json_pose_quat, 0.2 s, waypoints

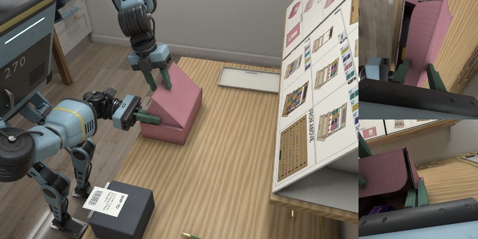R 591 -48 86, 100 4 -4, 4 -100 1, 2. L 577 32 149, 28 1 -96, 96 3 28, 42. Base. Camera 879 -624 682, -26 68 -69, 95 32 -3
{"right": {"position": [0.591, -0.048, 0.086], "rotation": [0.010, -0.722, -0.018, -0.691], "gripper": 0.002}, "left": {"position": [0.577, 0.032, 0.149], "rotation": [0.098, 0.689, 0.711, 0.099], "gripper": 0.042}, "base": [0.000, 0.000, 0.000]}

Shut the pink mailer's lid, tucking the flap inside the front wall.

{"right": {"rotation": [0.013, -0.721, -0.017, -0.693], "gripper": 0.000}, "left": {"position": [0.577, 0.032, 0.148], "gripper": 0.040}}
